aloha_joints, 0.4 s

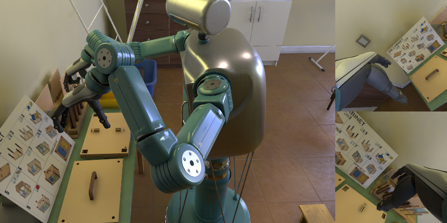R joints 80 17 -53 98 37 -104 55, 579 -75 1007, -1 0 -100, 100 0 -1, 56, tips 15 -2 124, 16 95 125, 6 43 75. L joints 86 68 -31 119 80 -107 41, 449 347 1139, 0 0 -100, -100 0 0, 96, tips 15 12 123, 21 -106 124, 4 -106 125. Torso joints 249. Base. Camera 246 951 1597, -2 -82 -57, -100 3 -1
[1.506, 1.187, -0.545, 2.080, 1.390, -1.861, 0.707, 1.00, 0.015, 0.012, 0.123, 0.021, -0.106, 0.124, 0.004, -0.106, 0.125, 1.397, 0.296, -0.919, 1.713, 0.647, -1.823, 0.961, 0.59, 0.015, -0.002, 0.124, 0.016, 0.095, 0.125, 0.006, 0.043, 0.075, 0.249, 0.000, 0.000, 0.000]

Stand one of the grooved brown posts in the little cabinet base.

[1.506, 1.187, -0.545, 2.080, 1.391, -1.861, 0.707, 1.00, 0.015, 0.012, 0.123, 0.021, -0.106, 0.124, 0.004, -0.106, 0.125, 1.351, 0.330, -0.925, 1.488, 0.610, -1.584, 0.813, 0.29, 0.015, 0.018, 0.124, 0.016, 0.075, 0.125, 0.006, 0.043, 0.075, 0.249, 0.000, 0.000, 0.000]
